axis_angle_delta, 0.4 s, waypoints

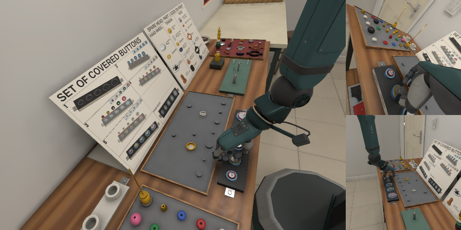R 357 360 22, 0 0 -100, 66 75 0, 4, tips 18 34 103, 18 62 108, 6 43 74. Camera 253 643 474, 55 -49 -68, -74 -67 -12

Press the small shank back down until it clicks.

position: 0.1 0.2 -0.9; gripper: 1.0; thumb: 0.0 -0.6 0.8; index: 0.0 0.0 0.0; middle: 0.0 0.0 0.0
